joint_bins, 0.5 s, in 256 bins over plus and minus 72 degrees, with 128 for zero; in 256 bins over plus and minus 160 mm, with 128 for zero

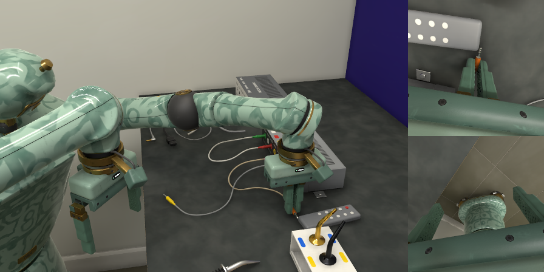R joints 152 20 -91 93 -101 122 -148, 555 -59 101, 0 0 -100, 0 -100 0, 110. L joints 132 12 -86 29 134 -129 14, 781 227 21, 3 2 -100, -76 -65 -4, 6. Torso joints 21. Camera 975 -460 574, -44 76 -48, 87 49 -3

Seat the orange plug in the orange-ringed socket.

129 128 128 128 128 129 128 255 142 152 108 169 151 132 210 0 126
